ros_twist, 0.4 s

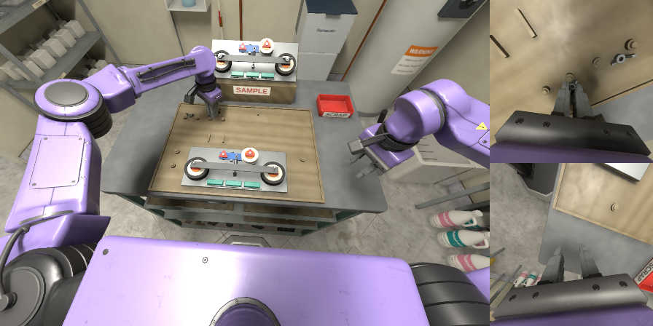R 357 -286 122, 0 0 -100, 87 50 0, 31. L 624 169 23, 0 -1 -100, 65 76 -1, 12. Base. Head 4 61. Camera 115 4 545, 48 3 -88, 7 -100 0

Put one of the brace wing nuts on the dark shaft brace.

right_twist: {linear: {x: 0.000, y: 0.000, z: 0.000}, angular: {x: 0.00, y: 0.00, z: 0.00}}
right_gripper: {position: 0.031}
left_twist: {linear: {x: -0.100, y: -0.098, z: 0.087}, angular: {x: 0.01, y: 0.00, z: -0.03}}
left_gripper: {position: 0.000}
cmd_vel: {linear: {x: 0.000, y: 0.000}, angular: {z: 0.000}}
head: {pan: 0.00, tilt: 0.00}
